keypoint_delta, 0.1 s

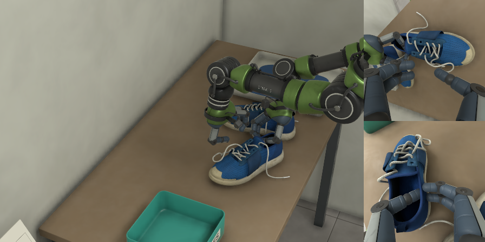R 223 1158 1477, -58 74 -33, -50 0 87, 1, tips 0 -10 129, 12 5 129, -12 9 131. L 142 1080 1413, 40 88 27, -72 48 -50, 34, tips 0 27 129, 12 -25 131, -12 -25 131. Base. Camera 1213, -1 59 81, 100 1 0

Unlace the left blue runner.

R502507499500499501500499501t500515489i500490494m500487492 L500508507497502495504498498t500500500i500501500m500500500 B500500500
